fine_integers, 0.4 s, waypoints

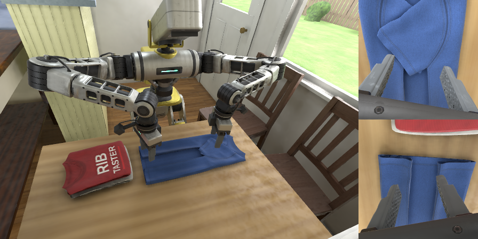R 398 -160 872, 0 0 -100, -96 -27 0, 51. L 398 117 872, 0 0 -100, 96 -27 0, 65. Base. Camera 833 -240 1395, -71 31 -64, 33 94 9
39835,-16000,87225,-25031,18977,12,5055,39751,11714,87166,25002,18989,7,6540,0,0,0

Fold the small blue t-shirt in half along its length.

38083,-15636,87946,-27544,15151,105,4755,41082,9951,87867,27519,15157,-36,5640,6,0,0
